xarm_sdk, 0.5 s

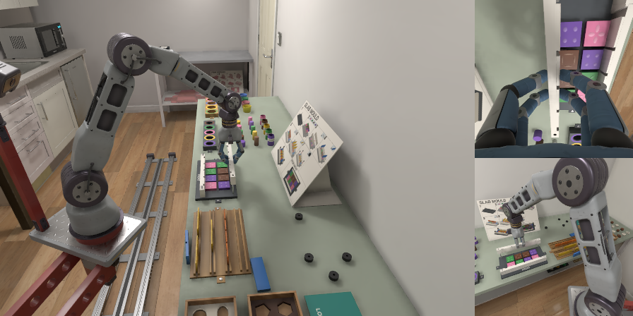R 735 -331 97, 0 -1 -100, -44 90 -1, 12, tips 19 -14 146, 18 14 146, -18 14 146, -18 -14 146. Base. Camera -228 -739 708, 80 32 -50, 36 -93 -1
arm.set_servo_cartesian([735.2, -330.7, 96.9, -179.5, -0.3, -153.8])
arm.set_gripper_position(78)
arm.move_thumb(18.7, -13.6, 145.5)
arm.move_index(18.4, 14.0, 145.6)
arm.move_middle(-18.4, 13.8, 145.8)
arm.move_ring(-18.4, -13.8, 145.9)
base.move(0.0, 0.0, 0.0)

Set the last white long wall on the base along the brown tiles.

arm.set_servo_cartesian([736.1, -328.3, 89.1, -179.4, -0.3, -154.0])
arm.set_gripper_position(4)
arm.move_thumb(17.7, 8.4, 134.5)
arm.move_index(19.4, -18.1, 127.6)
arm.move_middle(-17.4, -19.2, 126.8)
arm.move_ring(-17.4, 19.2, 126.9)
base.move(0.1, 0.1, 0.0)
